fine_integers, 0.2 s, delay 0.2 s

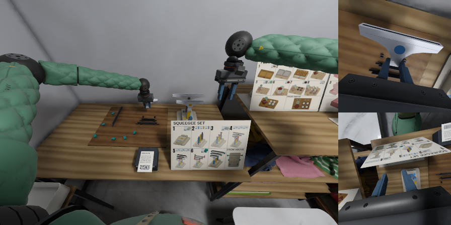R 607 -203 392, -22 -3 -98, -16 99 0, 40. L 824 256 114, 11 1 -99, 8 -100 -1, 25. Base. Camera 148 9 699, 73 8 -68, 11 -99 0
60701,-20301,39238,2306,-29105,231,3981,82389,25649,11362,-31237,-1317,-1763,2487,0,0,0

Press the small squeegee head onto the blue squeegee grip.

65837,-9846,39472,-4384,-27634,-875,3980,80345,22274,19750,-29209,-1258,-10633,150,6,6,6
